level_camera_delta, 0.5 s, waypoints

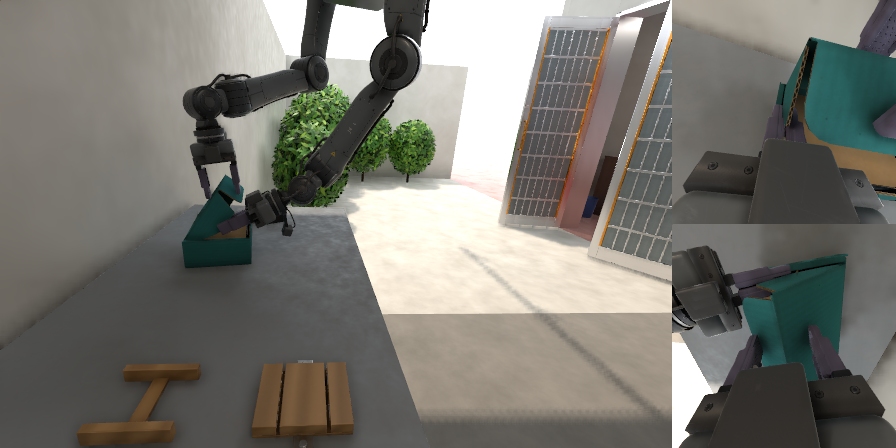R -278 188 779, 14 99 4, -96 14 -25, 62. L -259 262 718, -88 41 -24, -27 -1 96, 6. Base. Camera 362, 1 32 95, 100 -5 0

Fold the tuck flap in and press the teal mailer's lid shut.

R495509501495500517486 L501499501500500500494 B500500500
